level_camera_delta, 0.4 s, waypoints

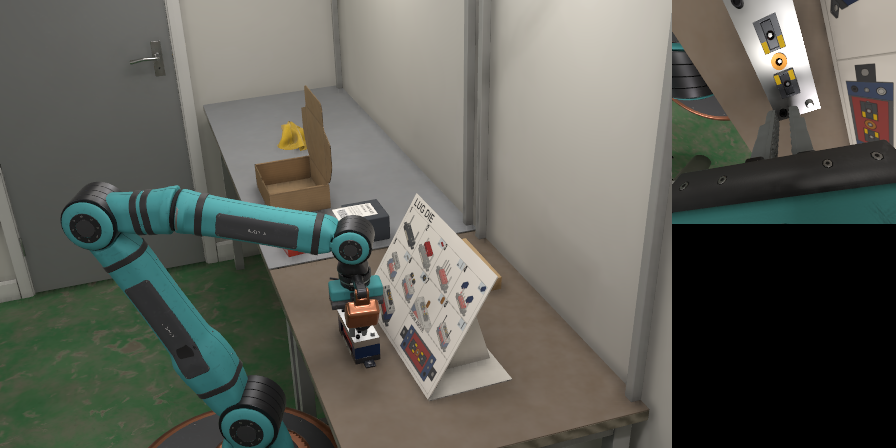R -19 1024 1483, -1 100 0, 99 1 14, 14. Base. Camera 1108, -3 46 89, 100 6 0

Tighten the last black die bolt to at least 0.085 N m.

R499499500500381499500 B500500500
